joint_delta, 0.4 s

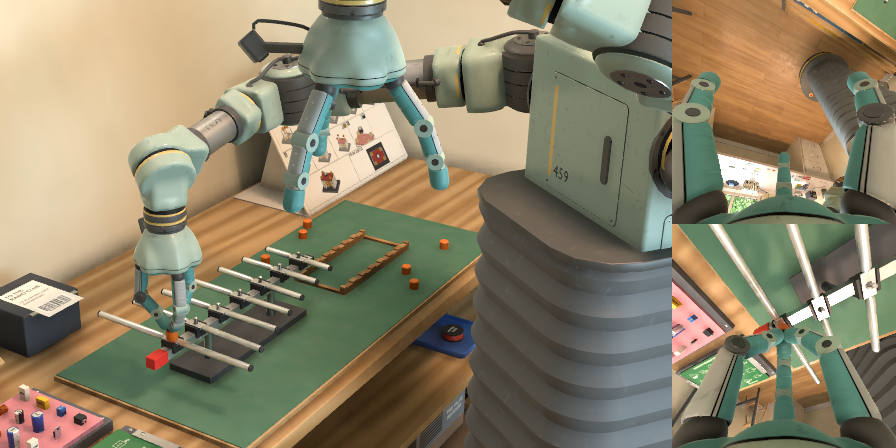R joints 80 39 -90 74 -125 98 30, 581 -287 126, -1 0 -100, -91 42 1, 0, tips 0 -9 146, 8 4 146, -6 4 146. L joints 131 28 -108 66 -109 136 -104, 526 228 534, 0 0 -100, 0 -100 0, 142, tips 0 82 147, 71 -41 147, -71 -41 147. Torso joints 486. Base. Camera 912 1122 906, -35 -85 -40, -92 38 1

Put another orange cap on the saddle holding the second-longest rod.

R534603496611505529494524t500489500i510507500m489507500 L504505503511500501507500 B500500500
